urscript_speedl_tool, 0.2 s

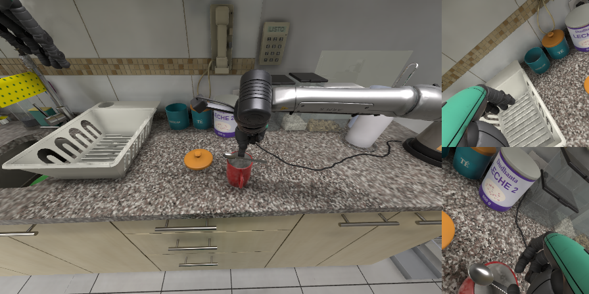R 64 279 330, 1 100 0, 24 0 97, 7, tips 17 31 106, 18 63 108, 7 43 74, -10 40 66, -21 39 60. L -300 50 257, 0 100 0, 3 0 -100, 96, tips 15 12 123, 21 -106 124, 4 -106 125, -13 -107 122, -28 -104 102. Camera 1308, 0 63 78, 100 0 0

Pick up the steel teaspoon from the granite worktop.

speedl(in_tool([-0.001, 0.001, -0.066, 0.00, 0.00, 0.00]), a=5) # right
rq_move(235) # right
set_thumb([0.000, 0.000, 0.000]) # right
set_index([0.000, 0.000, 0.000]) # right
set_middle([0.000, 0.000, 0.000]) # right
set_ring([0.000, 0.000, 0.000]) # right
set_little([0.000, 0.000, 0.000]) # right
speedl(in_tool([0.000, 0.000, 0.000, 0.00, 0.00, 0.00]), a=5) # left
rq_move(0) # left
set_thumb([0.000, 0.000, 0.000]) # left
set_index([0.000, 0.000, 0.000]) # left
set_middle([0.000, 0.000, 0.000]) # left
set_ring([0.000, 0.000, 0.000]) # left
set_little([0.000, 0.000, 0.000]) # left
